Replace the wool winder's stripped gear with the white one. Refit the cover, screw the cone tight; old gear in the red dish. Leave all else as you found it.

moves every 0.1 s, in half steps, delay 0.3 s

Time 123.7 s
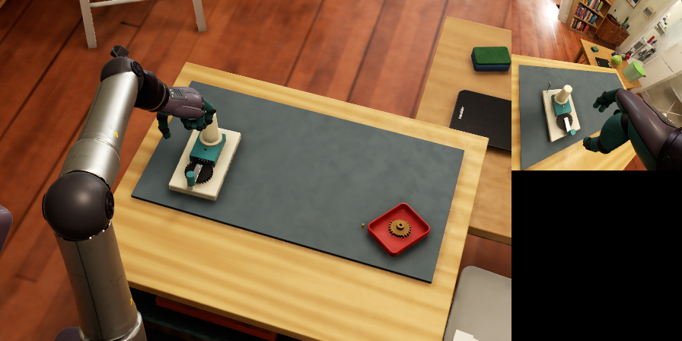C553 R461831527499600500590501543060t515509625i524584625m506584625r490540566l479539560e432757427

hold
hold
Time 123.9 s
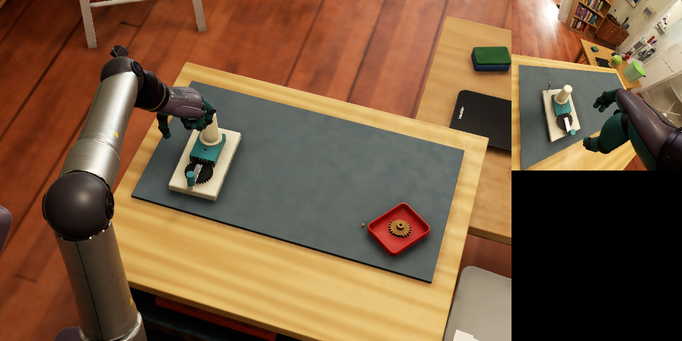C553 R461831527499600500590501543060t515509625i524584625m506584625r490540566l479539560e432757427

done
